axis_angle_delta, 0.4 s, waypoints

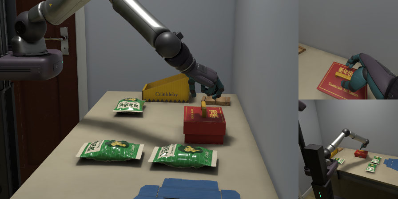R 678 -252 141, 7 48 -87, 99 -11 1, 50, tips 15 13 125, 23 78 126, 6 79 126, -10 41 60, -22 40 54. Base. Camera 472 -1602 458, 2 97 -24, 100 -2 0

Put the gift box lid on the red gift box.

position: -3.8 1.4 6.2; rotation: 0.27 0.96 -0.06 0.1; gripper: 5.9; thumb: 0.0 -0.4 0.0; index: 0.0 0.5 0.0; middle: 0.0 0.5 0.0; ring: 0.0 0.0 0.5; little: 0.0 -0.1 0.4
base: 0.0 0.0 0.0
